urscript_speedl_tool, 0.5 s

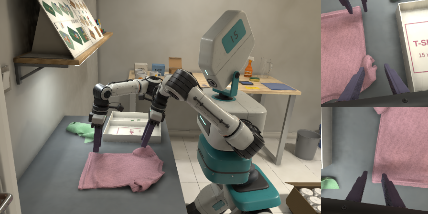R -255 589 1101, -11 99 -1, 4 0 -100, 40. L -46 570 1140, -31 95 -2, -5 0 100, 55. Base. Camera 632, 2 33 94, 100 -5 0

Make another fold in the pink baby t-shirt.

speedl(in_tool([0.001, 0.001, 0.014, 0.01, 0.00, -0.01]), a=5) # right
rq_move(176) # right
speedl(in_tool([-0.004, 0.011, 0.009, 0.00, 0.00, 0.00]), a=5) # left
rq_move(145) # left
set_base([0.000, 0.000, 0.000])
